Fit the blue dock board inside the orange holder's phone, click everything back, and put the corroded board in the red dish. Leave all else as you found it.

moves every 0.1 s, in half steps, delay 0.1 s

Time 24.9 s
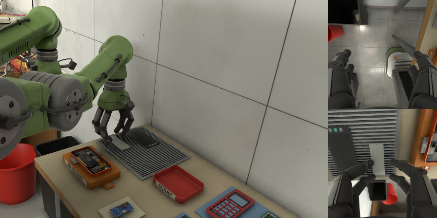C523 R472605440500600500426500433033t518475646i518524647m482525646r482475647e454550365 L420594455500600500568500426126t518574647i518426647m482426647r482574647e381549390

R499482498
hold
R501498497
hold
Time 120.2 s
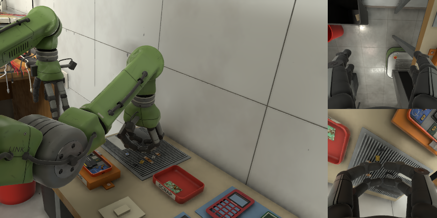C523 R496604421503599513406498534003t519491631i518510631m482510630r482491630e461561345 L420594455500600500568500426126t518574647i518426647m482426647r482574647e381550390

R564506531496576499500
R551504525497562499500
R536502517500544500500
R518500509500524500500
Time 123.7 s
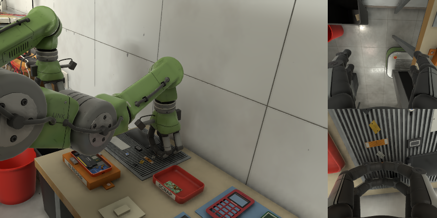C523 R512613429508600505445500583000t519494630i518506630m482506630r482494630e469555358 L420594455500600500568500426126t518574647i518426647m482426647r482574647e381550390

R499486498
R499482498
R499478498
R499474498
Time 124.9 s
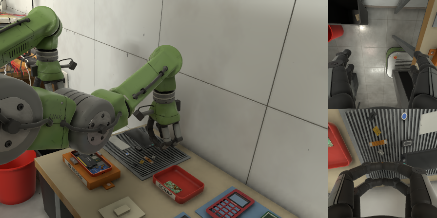C523 R511605428509599505444500583000t519494630i518506630m482506630r482494630e468554357 L420594455500600500568500426126t518574647i518426647m482426647r482574647e381550390

R411482434494492494500
R400486425493490492500
R397492424491490493500
R397496424492492494500
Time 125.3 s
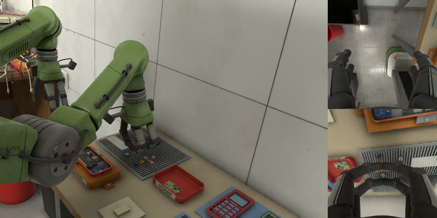C523 R491602413515599503439507579000t519494630i518506630m482506630r482494630e457563345 L420594454500600500568500426126t518574647i518426647m482426647r482574647e381550390

R406502431492492494500
R432518450
R462532471
R485528486498500501500
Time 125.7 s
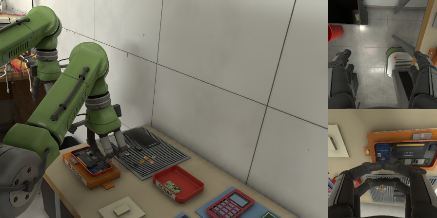C523 R475604401519598500436512576000t519494630i518506630m482506630r482494630e447567331 L420594454500600500568500426126t518574647i518426647m482426647r482574647e381550390

hold
hold
hold
R499502498
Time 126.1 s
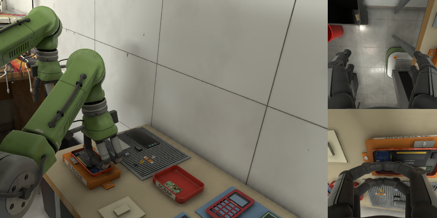C523 R474607401519598499436513576000t519494630i518506630m482506630r482494630e446569329 L420594455500600500568500426126t518574647i518426647m482426647r482574647e381550390

R499504498
R499506498
R499506498
R499504498
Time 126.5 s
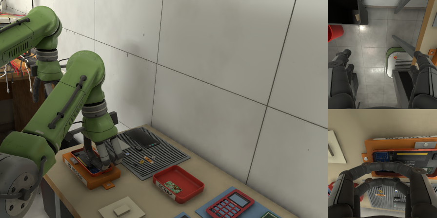C523 R474608401519598499436513576000t519494630i518506630m482506630r482494630e446569329 L420594455500600500568500426126t518574647i518426647m482426647r482574647e381550390

R499504498
R499506498
R499508498
R499510498
R499510498
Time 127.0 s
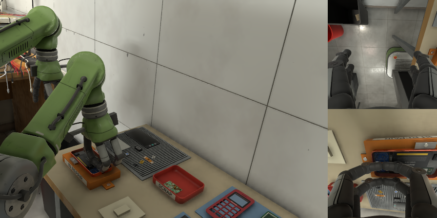C523 R474608401519598500436512576000t519494630i518506630m482506630r482494630e446569329 L420594454500600500568500426126t518574647i518426647m482426647r482574647e381550390

R499510498499500498500
Ri500490494
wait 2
R499506498
R499502498
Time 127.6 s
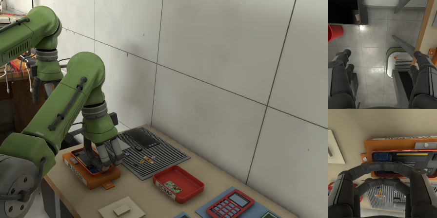C523 R474608401518598500436512576000t519493630i518506630m482506630r482494630e446570329 L420594454500600500568500426126t518574647i518426647m482426647r482574647e381550391

R499500498
R499498498t500506497i500492496m500492496r500508496
R499496498t500502499i500497499m500497499r500503499
Rt500499500i500501500m500501500r500499500
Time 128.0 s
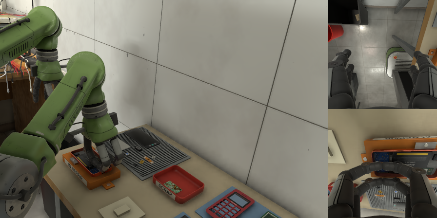C523 R474608401519598499436513576000t519494630i518506630m482506630r482494630e446569329 L420594455500600500568500426126t518574647i518426647m482426647r482574647e381550391

Rt500498500
Rt500498500i500503500m500503500r500497500
Rt500498500
hold
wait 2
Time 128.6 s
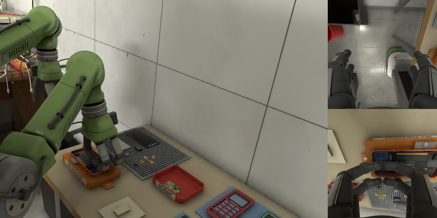C523 R474608401519598499436513576002t519490631i518509630m482509630r482491631e446569329 L420594455500600500568500426126t518574647i518426647m482426647r482574647e381550390

hold
R502476499500498500500
R511458507501494502500
R538468529501482504500
R567490553503468508500
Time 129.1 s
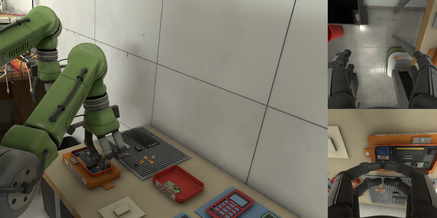C523 R475603402518598500433512574002t519490631i518509631m482509630r482491631e446567330 L420594454500600500568500426126t518574647i518426647m482426647r482574647e381550390

R585506568505460509500
R591510572505458509500
R588510571505458509500
R583508566507458508500
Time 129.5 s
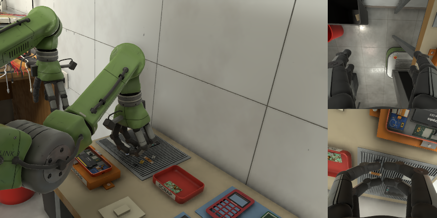C523 R493604417511599506415506552002t519490631i518509631m482509630r482491631e455564342 L420594455500600500568500426126t518574647i518426647m482426647r482574647e381550390

R567506553506466506500
R549504538506476504500
R526502519505488502500
R508500506
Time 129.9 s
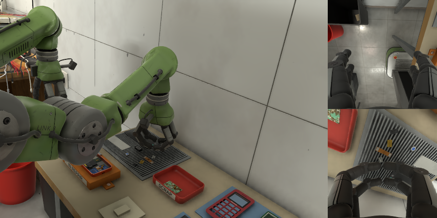C523 R505606427504599510406500533002t519490631i518509631m482509630r482491631e466557353 L420594455500600500568500426126t518574647i518426647m482426647r482574647e381550390

hold
hold
R499522498502498499500
R502540499
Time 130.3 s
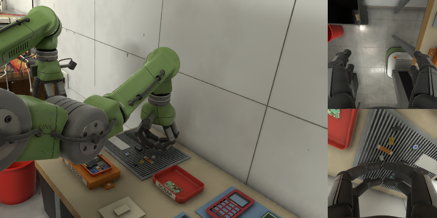C523 R505606427504599512405500532002t519490631i518509631m482509630r482491631e467557353 L420594454500600500568500426126t518574647i518426647m482426647r482574647e381550390

R501536497
R499516498
R499506498
R499502498
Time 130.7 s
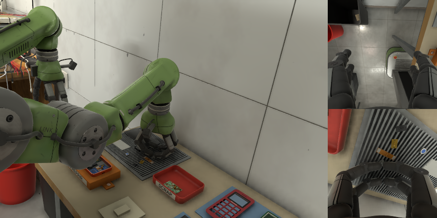C523 R506612427504599512405500531002t519490631i518509631m482509630r482491631e466559353 L420594455500600500568500426126t518574647i518426647m482426647r482574647e381550390

R499500498
hold
Rt500503500i500497500m500497500r500503500
Rt500505500i500495500m500495500r500505500
Rt500505500
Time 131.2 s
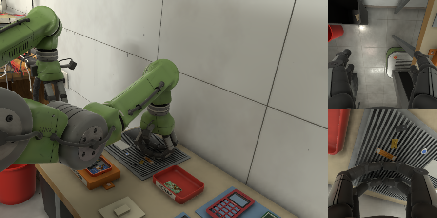C523 R506613428504599512405500531000t519492631i518508631m482508631r482492631e466559353 L420594455500600500568500426126t518574647i518426647m482426647r482574647e381550390

Rt500502498i500497498m500497498r500503498
Rt500503498i500495497m500495497r500505497
Rt500503497i500494496m500494496r500506496
Rt500504497i500493496m500493496r500507496
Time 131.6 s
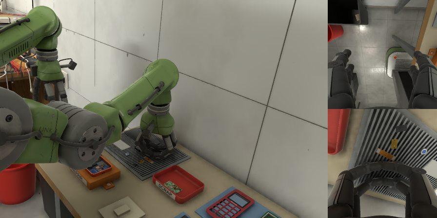C523 R506613427504599512405500531000t519494630i518506631m482506630r482494631e466559353 L420594455500600500568500426126t518574647i518426647m482426647r482574647e381550390

Rt500505497m500493496r500507496
Ri500492495m500492495r500508495
Rt500506497i500491495m500491495r500509495
Rt500506496i500490494m500490494r500510494
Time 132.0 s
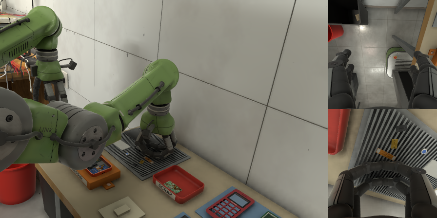C523 R506613427504599512405500531000t519494630i518506631m482506630r482494630e466559353 L420594455500600500568500426126t518574647i518426647m482426647r482574647e381550390

Rt500507496i500489493
Rt500507495i500488492m500489493r500511493
hold
hold
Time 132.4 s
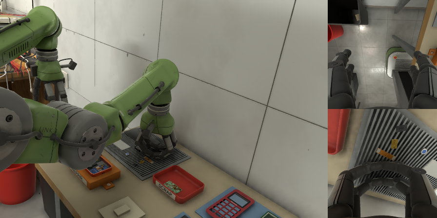C523 R506613427504599512405500531000t519494631i518506631m482506630r482494630e466559353 L420594455500600500568500426126t518574647i518426647m482426647r482574647e381550390

R499498498
R499494498
R499490498
R499488498
R499482498
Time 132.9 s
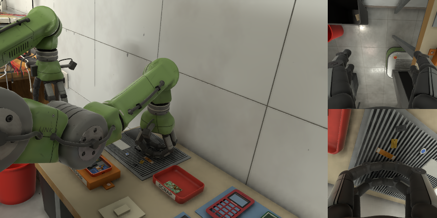C523 R506612427504599512405500531000t519494631i518506631m482506630r482494630e466559353 L420594455500600500568500426126t518574647i518426647m482426647r482574647e381550390

R499476498
R499474498
R501476497
R499484498
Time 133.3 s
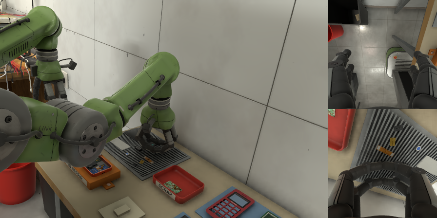C523 R506608427504599512405500531000t519494631i518506631m482506630r482494630e466558353 L420594455500600500568500426126t518574647i518426647m482426647r482574647e381550390

R499492498
hold
hold
R482494485497508499500
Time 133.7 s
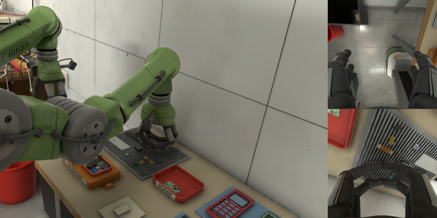C523 R506606428504599512405500531000t519494631i518506631m482506630r482494630e467557353 L420594455500600500568500426126t518574647i518426647m482426647r482574647e381550390

R462490469497518497500
R439484453496528495500
R422480440495536493500
R411484434495540493500
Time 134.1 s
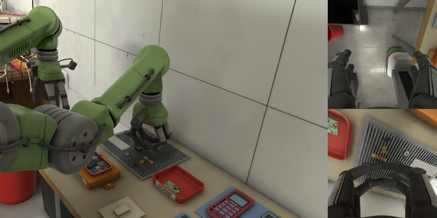C523 R501605424506599510408502539000t519494631i518506631m482506630r482494630e461561349 L420594455500600500568500426126t518574647i518426647m482426647r482574647e381550390

R408492431495540493500
R410496432494538496500
R416502436494534496500
R440520455495524498500
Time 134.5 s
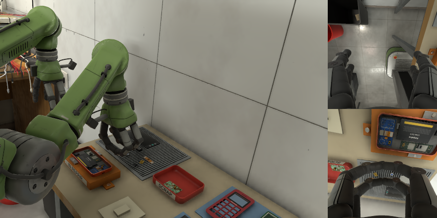C523 R480602408514599504425508565000t519494631i518506631m482506630r482494630e450566336 L420594454500600500568500426126t518574647i518426647m482426647r482574647e381550390

R468534475497512499500
R490526489
hold
R499500498
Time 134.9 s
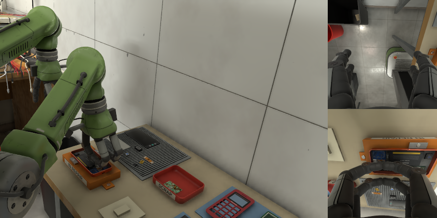C523 R472606402516599501433510573000t519494631i518506631m482506630r482494630e446569330 L420594455500600500568500426126t518574647i518426647m482426647r482574647e381550391

hold
hold
R499502498
R499506498
R499506498
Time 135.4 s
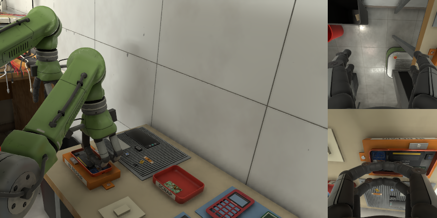C523 R472606402516599501433510573000t519494631i518506631m482506630r482494630e446569330 L420594455500600500568500426126t518574647i518426647m482426647r482574647e381550390

R499504498
R499504498
R499506498
R499508498
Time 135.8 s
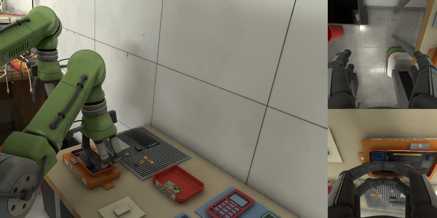C523 R472608402516599501433510573000t519494630i518506631m482506630r482494630e446570330 L420594454500600500568500426126t518574647i518426647m482426647r482574647e381550390

R499510498
R499510498
R499510498
hold
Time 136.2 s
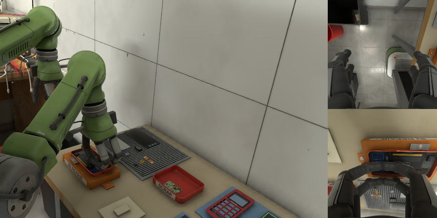C523 R472608402516599501433510573000t519494630i518506630m482506630r482494630e446570330 L420594454500600500568500426126t518574647i518426647m482426647r482574647e381550391

hold
R499510496
R499512496
hold
hold
R499516496
hold
R501518496
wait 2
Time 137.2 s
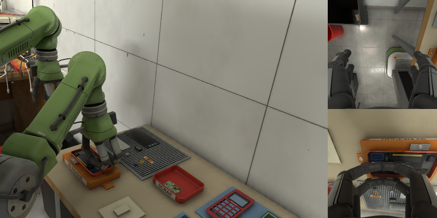C523 R472609402516599501433510573000t519493629i518506629m482506630r482494630e446570330 L420594454500600500568500426126t518574647i518426647m482426647r482574647e381550391

R499520496
hold
R501522496
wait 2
R501510496
R501500496
R499496496
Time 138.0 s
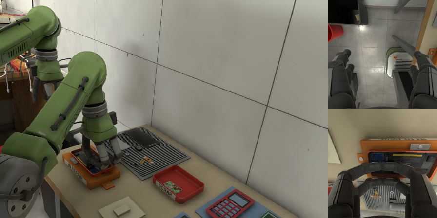C523 R472608402515599501433510573000t519493629i518506629m482506630r482494630e446570330 L420594454500600500568500426126t518574647i518426647m482426647r482574647e381551391

R499496498t500506497i500491495m500492495r500509495
R499496498t500502498i500497498m500497498r500503498
Rt500499499i500500499m500501500r500499500
Rt500498499i500501499
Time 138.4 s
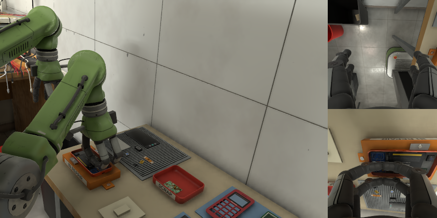C523 R472608402516599501433510573000t519494630i518506630m482506630r482494630e446570330 L420594455500600500568500426126t518574647i518426647m482426647r482574647e381550391

Ri500502500m500501500r500499500
Rm500502500r500498500
Rt500499501i500502501r500498500
Ri500502501
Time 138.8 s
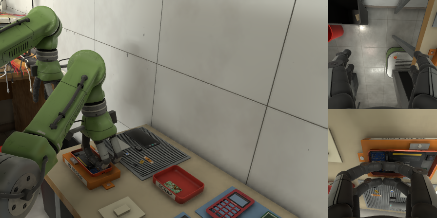C523 R472608402516599501433510573000t519492629i518507630m482508630r482492631e446570330 L420594455500600500568500426126t518574647i518426647m482426647r482574647e381550390

Rt500499501
R499496498
R499492498
R499486498
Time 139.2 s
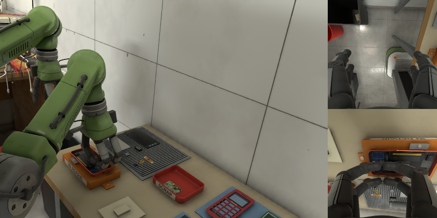C523 R472607402516599501433510573002t519491630i518509630m482509630r482491631e446570330 L420594455500600500568500426126t518574647i518426647m482426647r482574647e381550390

R499478498
R499472498
R499470498
R499480498
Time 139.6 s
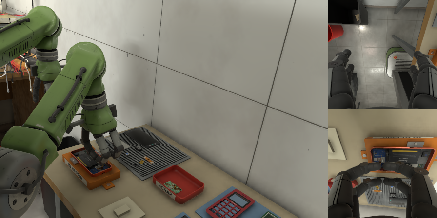C523 R472603402516599501433510573002t519491630i518509630m482509630r482491631e446568331 L420594455500600500568500426126t518574647i518426647m482426647r482574647e381550390

hold
hold
R503504497500514500500t500502500i500497500m500497500r500503500
R504510494503530501500t500505500i500495500m500495500r500505500
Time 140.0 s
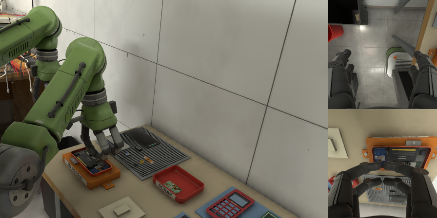C523 R472601402516599501433510574002t519491630i518509630m482509630r482491631e446567331 L420594455500600500568500426126t518574647i518426647m482426647r482574647e381550390

R504514492505542502500e501502497
R502516493506546504500t500501500i500498499m500498499r500502499e502502495
R502514493505544502500t500502498i500496497m500496497r500504497e503506497
R502514493504536501500t500502498e501508497
